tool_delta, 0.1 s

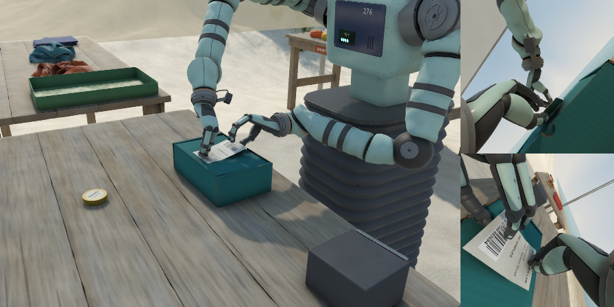R -61 415 926, -22 97 -14, 30 -7 -95, 0, tips 10 37 104, 18 39 105, 3 43 105. L 15 406 971, -70 58 -43, 52 82 25, 14, tips 13 -26 104, 18 -53 105, 3 -53 105. Base. Camera 505, 0 41 91, 100 -1 0

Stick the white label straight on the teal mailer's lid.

R500498504500500500501t503507498i499498499m500498499 L500500499500500500507t500507499i500499500m500499500 B500500500
